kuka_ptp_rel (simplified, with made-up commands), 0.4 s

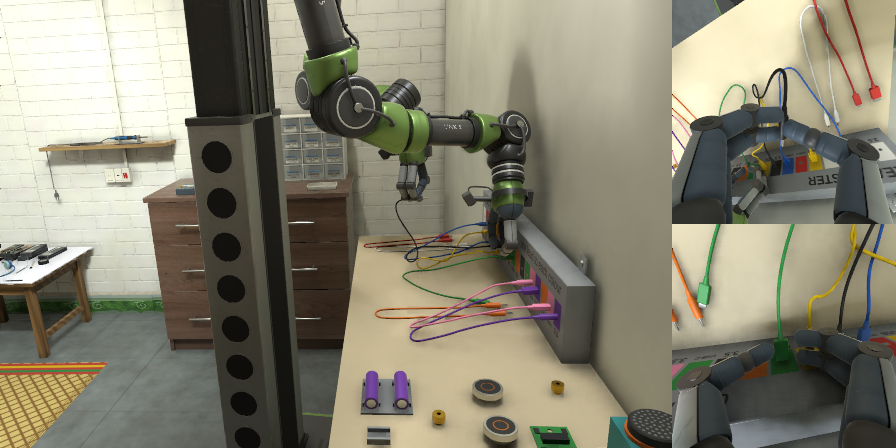R joints -33 7 77 -29 -99 -66, 430 -33 870, -5 13 -99, -13 98 13, 20, tips 0 -18 130, 12 18 130, -12 19 131. L joints -47 -28 120 -34 -103 -67, 253 117 940, 4 -10 -99, 35 93 -8, 0, tips 0 7 125, 12 -9 130, -12 -10 131. Torso joints 801. Base. Camera 320 -1067 1225, -21 94 -27, 98 20 -5

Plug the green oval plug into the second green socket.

R: PTP_REL {A1 1.66, A2 -6.91, A3 11.89, A4 -1.89, A5 -3.67, A6 0.93}
R: GRIP(18.7)
R: SET_middle({middle_x 0.0, middle_y -1.2, middle_z -0.8})
L: PTP_REL {A1 0.08, A2 0.04, A3 -0.03, A4 0.00, A5 0.03, A6 -0.08}
SET_base({forward -0.3, left 0.1, turn_left -0.02})
